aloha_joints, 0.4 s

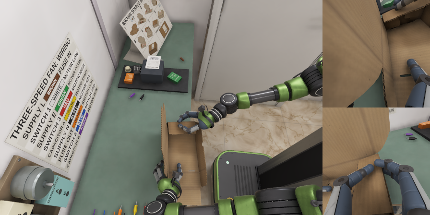R joints -10 -15 89 96 -35 5, 545 -87 935, 94 8 -32, 4 -99 -14, 9, tips 0 -14 140, 12 4 141, -12 20 145. L joints 9 29 41 43 -101 -43, 604 98 910, 32 -86 -40, -88 -11 -47, 59, tips 0 78 141, 12 5 140, -12 -3 143. Torso joints 755. Base. Camera 559 306 1706, 9 -52 -85, -99 -12 -4
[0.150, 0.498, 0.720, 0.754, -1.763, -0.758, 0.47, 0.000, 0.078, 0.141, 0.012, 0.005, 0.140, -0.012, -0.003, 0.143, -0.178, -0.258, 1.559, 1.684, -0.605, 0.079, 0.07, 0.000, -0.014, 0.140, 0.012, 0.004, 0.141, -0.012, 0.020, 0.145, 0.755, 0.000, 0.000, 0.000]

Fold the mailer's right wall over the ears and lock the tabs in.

[0.151, 0.521, 0.624, 0.732, -1.694, -0.825, 0.54, 0.000, 0.078, 0.139, 0.012, 0.000, 0.141, -0.012, -0.003, 0.144, -0.127, -0.246, 1.416, 2.094, -0.801, -0.263, 0.28, 0.000, -0.028, 0.145, 0.012, 0.027, 0.147, -0.012, 0.027, 0.146, 0.755, 0.000, 0.000, 0.000]
